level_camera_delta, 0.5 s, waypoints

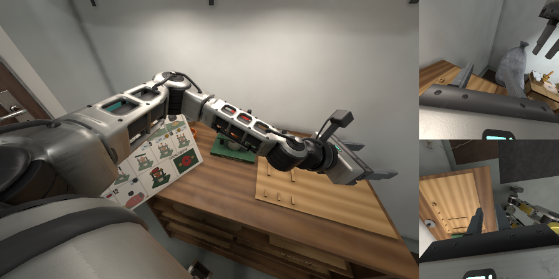R 455 205 67, 0 100 0, -21 0 -98, 28. L 361 248 210, 99 15 5, 5 1 -100, 68. Base. Head 34 42. Camera 504, 0 67 74, 100 0 0

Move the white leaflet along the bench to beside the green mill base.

R500500500 L351403577498537493472 E499500
